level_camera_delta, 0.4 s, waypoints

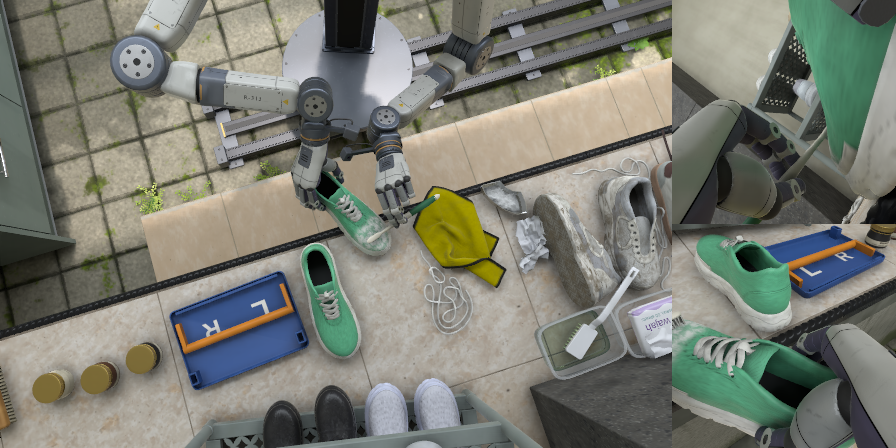R -9 1025 208, 41 86 -30, -59 0 -81, 57, tips 15 12 124, 21 85 126, 4 84 125, -12 83 122, -27 83 109. L 143 995 142, 39 27 -88, 30 86 40, 7, tips 17 -34 125, 24 -58 126, 6 -53 123, -10 -43 56, -22 -41 51. Base. Camera 1066, 0 99 13, 100 0 0

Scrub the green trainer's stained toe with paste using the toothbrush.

R500500499500500500485t501528494i500486499m500491499r500495499l500500500 L496499496502500497493t497491497i499507498m500501499r500501501l500500501 B500500500
